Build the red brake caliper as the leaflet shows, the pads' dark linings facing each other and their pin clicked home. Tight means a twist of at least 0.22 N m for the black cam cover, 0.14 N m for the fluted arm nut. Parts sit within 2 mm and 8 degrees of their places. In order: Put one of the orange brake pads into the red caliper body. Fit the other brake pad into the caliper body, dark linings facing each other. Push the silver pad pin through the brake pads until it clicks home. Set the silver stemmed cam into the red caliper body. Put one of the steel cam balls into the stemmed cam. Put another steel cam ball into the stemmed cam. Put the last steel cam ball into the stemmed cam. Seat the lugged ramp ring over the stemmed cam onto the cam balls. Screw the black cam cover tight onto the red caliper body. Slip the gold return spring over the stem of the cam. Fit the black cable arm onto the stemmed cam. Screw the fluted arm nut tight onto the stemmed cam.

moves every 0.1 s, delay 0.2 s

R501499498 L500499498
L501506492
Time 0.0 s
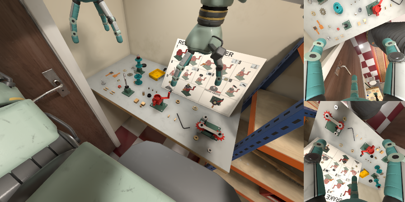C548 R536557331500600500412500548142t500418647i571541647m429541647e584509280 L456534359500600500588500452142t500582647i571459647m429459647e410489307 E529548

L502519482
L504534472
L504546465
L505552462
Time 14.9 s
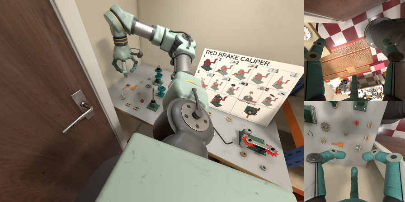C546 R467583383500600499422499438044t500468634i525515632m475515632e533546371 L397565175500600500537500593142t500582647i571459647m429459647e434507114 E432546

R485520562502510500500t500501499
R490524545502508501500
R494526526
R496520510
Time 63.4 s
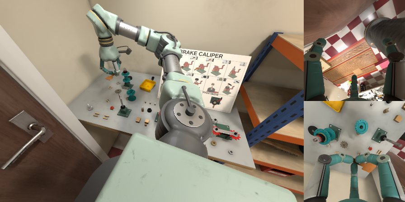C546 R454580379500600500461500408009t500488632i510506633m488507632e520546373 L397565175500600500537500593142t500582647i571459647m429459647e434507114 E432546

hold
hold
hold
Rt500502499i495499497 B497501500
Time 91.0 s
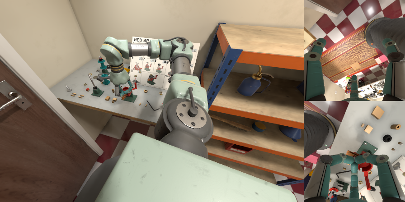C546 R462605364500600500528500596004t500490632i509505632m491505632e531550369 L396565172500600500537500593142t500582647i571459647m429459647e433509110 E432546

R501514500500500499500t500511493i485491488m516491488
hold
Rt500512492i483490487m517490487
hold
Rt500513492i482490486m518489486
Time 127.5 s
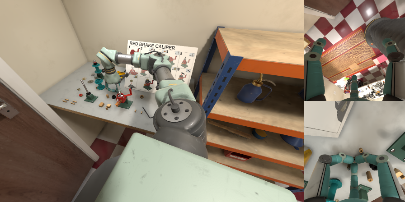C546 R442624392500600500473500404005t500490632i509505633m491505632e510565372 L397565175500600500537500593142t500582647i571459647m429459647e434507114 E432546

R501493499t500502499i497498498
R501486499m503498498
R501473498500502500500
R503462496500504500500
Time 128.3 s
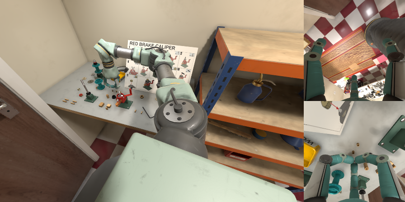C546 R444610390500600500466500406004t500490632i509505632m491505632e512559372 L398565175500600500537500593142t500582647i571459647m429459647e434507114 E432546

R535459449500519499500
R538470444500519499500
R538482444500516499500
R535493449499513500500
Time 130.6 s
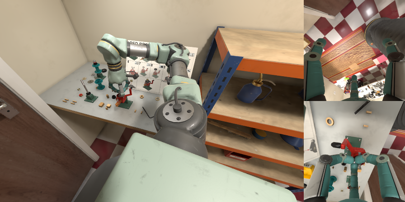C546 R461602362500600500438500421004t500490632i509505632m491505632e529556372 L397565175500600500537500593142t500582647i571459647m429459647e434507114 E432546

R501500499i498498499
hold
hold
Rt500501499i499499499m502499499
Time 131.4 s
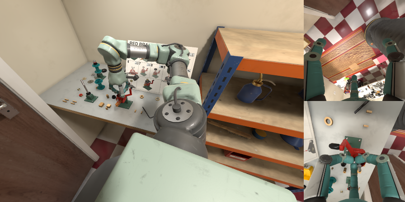C546 R461603362500600500438500421006t500489632i509505633m490504633e530556372 L397565175500600500537500593142t500582647i571459647m429459647e434507114 E432546

hold
Rm498501500
Ri501501500
hold
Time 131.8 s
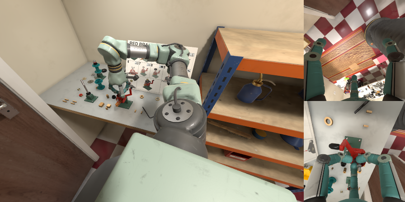C546 R461603362500600500438500421012t500486632i512506632m488506632e530556372 L397565175500600500537500593142t500582647i571459647m429459647e434507114 E432546

hold
R501487499t500499500i501500500
R499475501
R493464508500499500500i501501500m500501500
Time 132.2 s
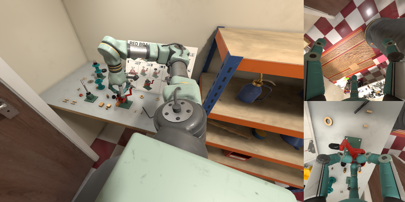C546 R461603362500600500438500421013t500486632i513507632m487507632e530556372 L397565175500600500537500593142t500582647i571459647m429459647e434507114 E432546

R485464518500497500500
R476480529500495500500t500499500
R468499539500493500500
R464517544501491500500
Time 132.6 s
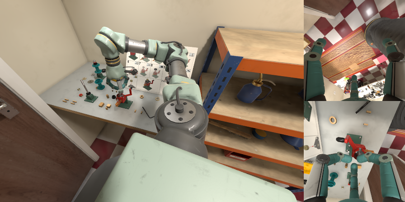C546 R459595364500600500439500421015t500485632i513508632m487507632e526554372 L397565175500600500537500593142t500582647i571459647m429459647e434507114 E432546

R463527546501490500500
R464532545501490500500
R465534544501491500500
R467535542501492500500
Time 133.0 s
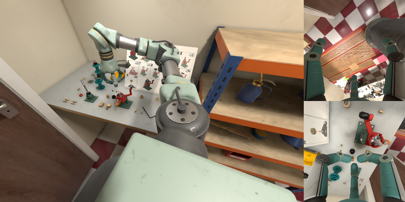C546 R447598379500600499447500415016t500484632i514508632m487507632e514556373 L397565175500600500537500593142t500582647i571459647m429459647e434507114 E432546

R470536537501493501500
R479535526
R489532514
R497522505
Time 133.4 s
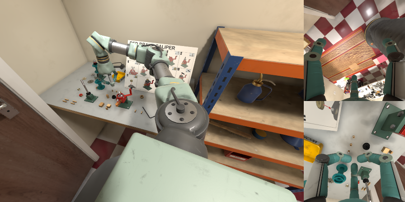C546 R437609392501600499455500411016t500484632i514508632m487507632e502560371 L397565175500600500537500593142t500582647i571459647m429459647e434507114 E432546

hold
hold
R501500499
hold
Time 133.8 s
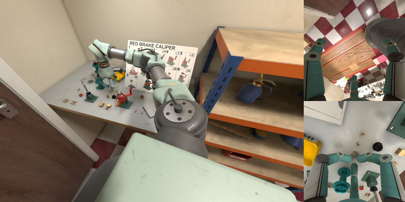C546 R435616394500600500456500410016t500484632i514508632m487507632e502563371 L398565175500600500537500593142t500582647i571459647m429459647e434507114 E432546

hold
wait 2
R501507499
R501516500
R501521500
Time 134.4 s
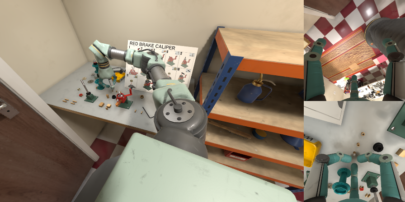C546 R435617394500600500456500410016t500484632i514508632m487507632e502563371 L398565175500600500537500593142t500582647i571459647m429459647e434507114 E432546

R501520500
R501513499
hold
R501501499500499500500
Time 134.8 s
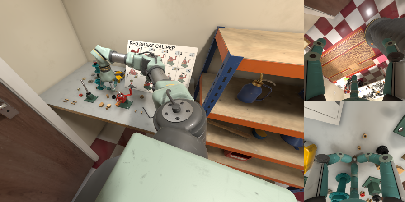C546 R435624394500600500456500410016t500484632i514508632m487507632e502566370 L398565175500600500537500593142t500582647i571459647m429459647e434507114 E432546

hold
hold
hold
Rt500505500i496498500m504498500
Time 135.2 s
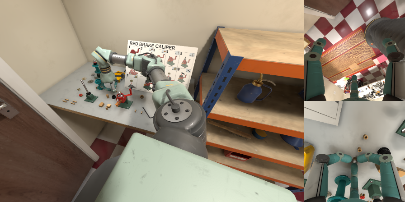C546 R435624394500600500457500410016t500484632i514508632m487507632e502566370 L398565175500600500537500593142t500582647i571459647m429459647e434507114 E432546

hold
Ri496498500m504498500
Rt500504500i496497500m504498500
Rt500504500i496497500m504498500
Rt500499500i499499499m501500499
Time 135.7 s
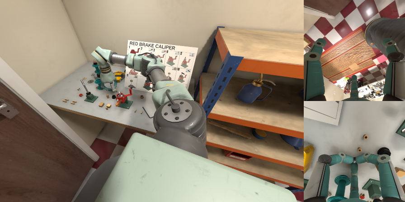C546 R435624394500600500457500410007t500489632i510506632m490506633e502566370 L398565175500600500537500593142t500582647i571459647m429459647e434507114 E432546

Rt500501498i496498496m503498496
R501499499
Rm503498498
Ri497499498
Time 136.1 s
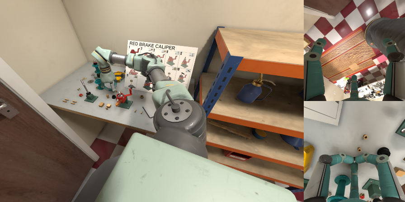C546 R435624394500600500457500410005t500489632i509505632m492505632e502566370 L397565175500600500537500593142t500582647i571459647m429459647e434507114 E432546

hold
hold
R501493499i499499499m502499499
R501487499
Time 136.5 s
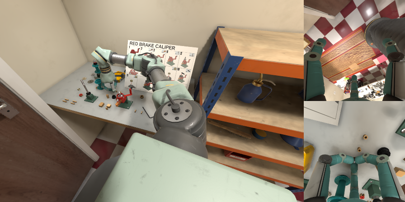C546 R435624394500600500457500410004t500490632i509505632m491504632e502566370 L397565175500600500537500593142t500582647i571459647m429459647e434507114 E432546

R502475497500502500500i498499499
R504466494500503500500
R510456484500506500500
R517450474500509500500
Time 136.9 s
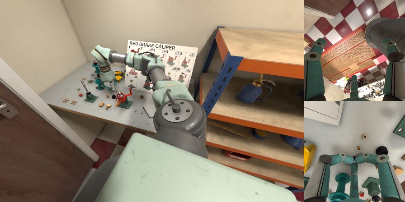C546 R435620394500600500456500410005t500490632i509505632m491505632e502564371 L398565175500600500537500593142t500582647i571459647m429459647e434507114 E432546

R525449462500512500500
R531452454500513500500
R534458449500514500500
R536463446500514499500i497498498m503499498
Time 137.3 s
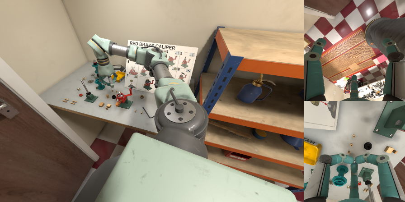C546 R440606386500600500448500415005t500490632i509506632m491505632e510558372 L398565175500600500537500593142t500582647i571459647m429459647e434507114 E432546

R537468444499514499500
R537473443499514499500
R534486448499512500500
R529501455499510500500
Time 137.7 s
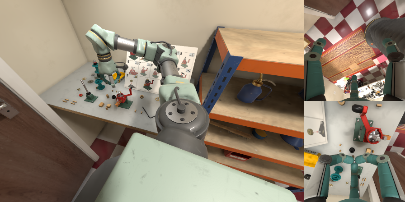C546 R451594370500600501436501423005t500490632i509505632m492505632e519554373 L397565175500600500537500593142t500582647i571459647m429459647e434507114 E432546

R520516470
R511523483m502499499
R505520494
Ri498499499
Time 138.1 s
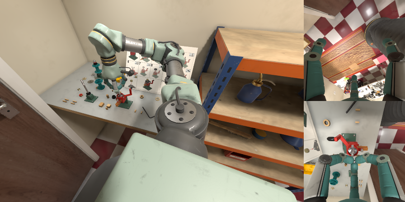C546 R459594357500600501428500431005t500490632i509505632m492505632e525556373 L397565175500600500537500593142t500582647i571459647m429459647e434507114 E432546

R501504499500500500500
hold
hold
hold
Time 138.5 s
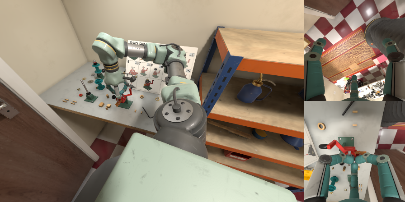C546 R460599356500600500428500431005t500490632i509505632m491505632e526557372 L397565175500600500537500593142t500582647i571459647m429459647e434507114 E432546

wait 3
R500502500
R500505501
R500508501
R500509502
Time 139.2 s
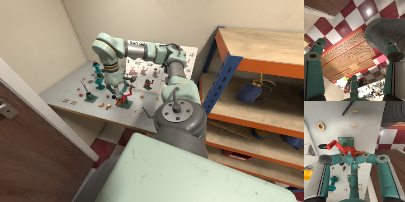C546 R459599356500600500428500431005t500490632i509505632m491505632e526557372 L397565175500600500537500593142t500582647i571459647m429459647e434507114 E432546

R500508502
R501506502
R501504501
hold
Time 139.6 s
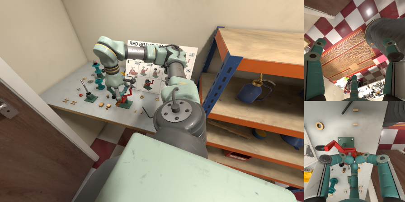C546 R459602357500600500428500431005t500490632i509505632m492505632e526558372 L397565175500600500537500593142t500582647i571459647m429459647e434507114 E432546

hold
hold
Rt500501500m501499500
Rt500501500i499500500
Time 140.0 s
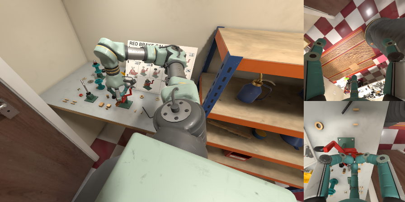C546 R459603357500600500428500431005t500490632i509505632m492505632e526558372 L397565175500600500537500593142t500582647i571459647m429459647e434507114 E432546

Rt500499500i501500500m499500500
Rt500498500i502501500m498501500
Rt500496500i503502500m497502500
Rt500497500
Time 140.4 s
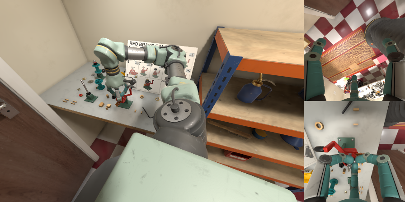C546 R459603357500600500428500431007t500489632i511506633m491506633e526558372 L397565175500600500537500593142t500582647i571459647m429459647e434507114 E432546

Rm498501500
hold
hold
hold
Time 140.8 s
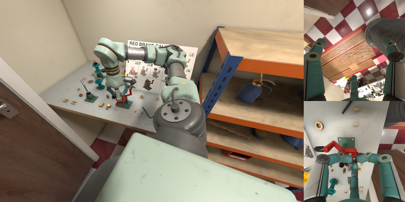C546 R459603357500600500428500431013t500486632i513508633m489507632e527558372 L397565175500600500537500593142t500582647i571459647m429459647e434507114 E432546

hold
hold
R501489499t500492500i507504500m492504500
R501480499500498500500
R500475499500487500500
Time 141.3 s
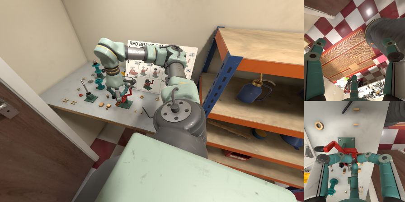C546 R459603357500600500428500431016t500484632i514508633m487508632e527558372 L397565175500600500537500593142t500582647i571459647m429459647e434507114 E432546

R500476499500474500500t500497501
R500480499500458500500
R501482500500447500500
R501485500500442500500
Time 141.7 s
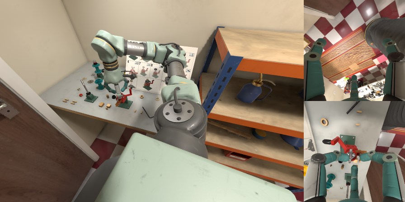C546 R459596357500600500439500421029t500477632i520511633m481511633e525556372 L397565175500600500537500593142t500582647i571459647m429459647e434507114 E432546

R501486500500442500500
R501488499500450500500
R501490499500460500500
R501494499500474500500
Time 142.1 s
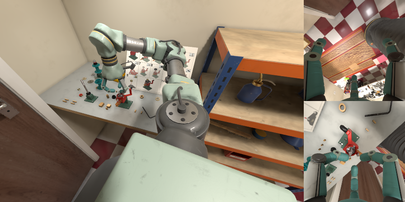C546 R459592357500600500495500400030t500477633i520512633m481511633e525553372 L397565175500600500537500593142t500582647i571459647m429459647e434507114 E432546

R501496499
hold
hold
hold
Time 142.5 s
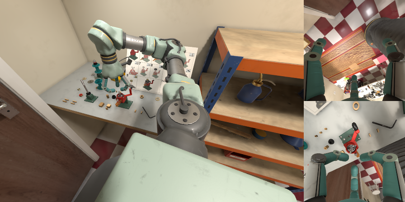C546 R459590357500600500524500403030t500477633i520512633m481511633e525552373 L397565175500600500537500593142t500582647i571459647m429459647e434507114 E432546

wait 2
R505490508500507500500
R509480518500515500500
R515472530500524500500
R518471536500529500500
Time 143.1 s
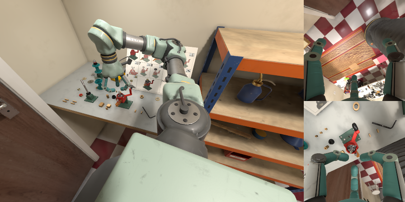C546 R460588359500600500519500402030t500477633i520512633m481511633e525551372 L397565175500600500537500593142t500582647i571459647m429459647e434507114 E432546

R519476537500529500500
R517483533500524500500
R512490522501516500500
hold
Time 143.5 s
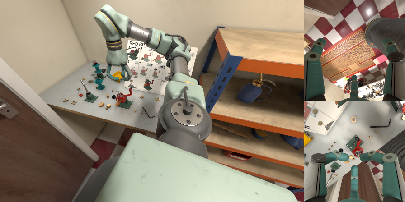C546 R465580370500600499489499401030t500477633i520512633m481511633e530549372 L397565175500600500537500593142t500582647i571459647m429459647e434507114 E432546

hold
hold
R501499499500500500500
hold
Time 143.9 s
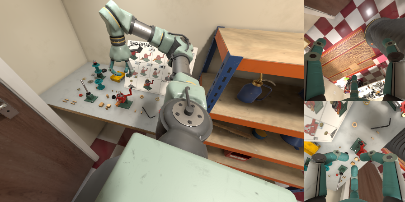C546 R467579373500600500482500402030t500477633i520512633m481511633e531549372 L397565175500600500537500593142t500582647i571459647m429459647e434507114 E432546

hold
B502500501
B508499503
B518497507
B529496511
B538495515
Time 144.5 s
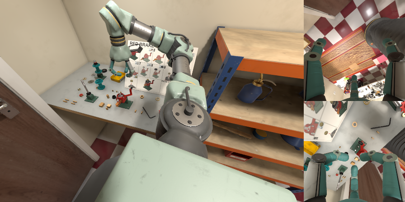C546 R467579373500600500482500402030t500477633i520512633m481511633e530549372 L397565175499600500537500593142t500582647i571459647m429459647e433507115 E432546

B546494518
B552493521
B557493523
R501498499 B560493524
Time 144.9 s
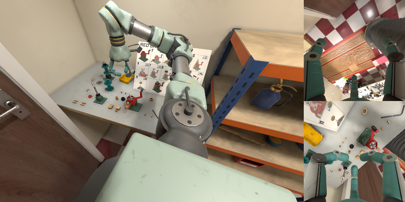C546 R466580373500600500482500402030t500477633i520512633m481511633e527549373 L397565175500600500537500593142t500582647i571459647m429459647e431507116 E432546

B561493525
B561493525
B560493524
B557493522
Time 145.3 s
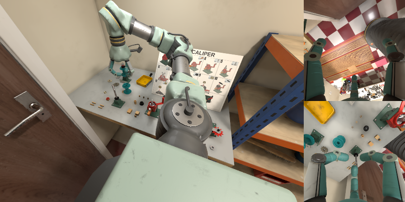C546 R467580373500600500482500402030t500477633i520512633m481511633e527549373 L397565175500600500537500593142t500582647i571459647m429459647e432507115 E432546

B552493520
B545494518
B537495515
B528496512
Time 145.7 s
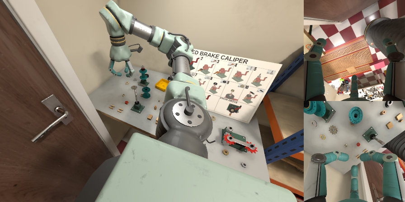C546 R467580373500600500482500402030t500477633i520512633m481511633e530549372 L398565175500600500537500593142t500582647i571459647m429459647e434507114 E432546

B518497508
B509499503
hold
hold
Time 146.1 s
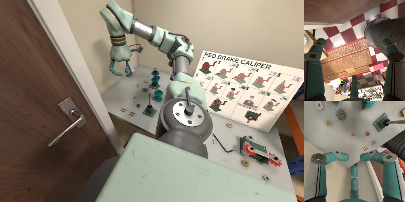C546 R468580373500600500482500402030t500477633i520512633m481511633e533549371 L398565174500600500537500593142t500582647i571459647m429459647e435507113 E432546

hold
hold
hold
R506504513500492500500t500496500i504502500m496502500
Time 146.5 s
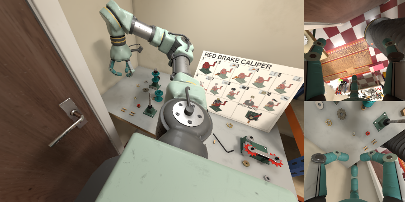C546 R467579373500600500482500402030t500477633i520512633m481511633e531549372 L397565175499600500537500593142t500582647i571459647m429459647e433507114 E432546

R515509526500482500500
R523517541500470500500
R527524549500462500500
R527529552500454500500
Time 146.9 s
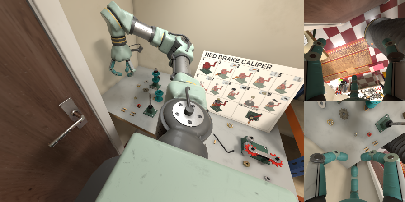C546 R469581378500600500492500400037t500473633i523513633m477513633e535549371 L397565175500600500537500593142t500582647i571459647m429459647e434507114 E432546

R527532553500450500500
R527532553501447501500
R528532553501446501500
R528532553501447501500
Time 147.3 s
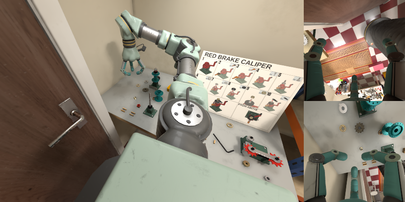C546 R477590394500600499539499408038t500473633i524514633m477513633e540551370 L397565175500600500537500593142t500582647i571459647m429459647e433507114 E432546

R527533552501449500500
R526534549501455500500
R523534544501462500500
R516533530501474500500
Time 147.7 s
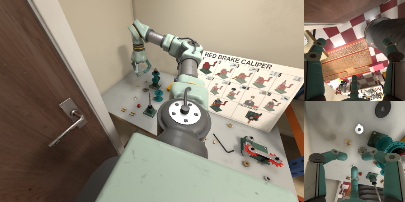C546 R485601411500600499582499443038t500473633i524514633m477513633e541552370 L397565175500600500537500593142t500582647i571459647m429459647e433507114 E432546

R509530516
R504521505
hold
R501503499
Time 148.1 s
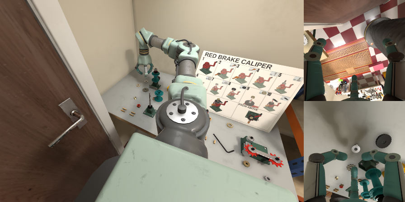C546 R490611420500600499595499467038t500473633i524514633m477513633e539553370 L397565175500600500537500593142t500582647i571459647m429459647e434507114 E432546

hold
hold
hold
hold
R501507499500502500500
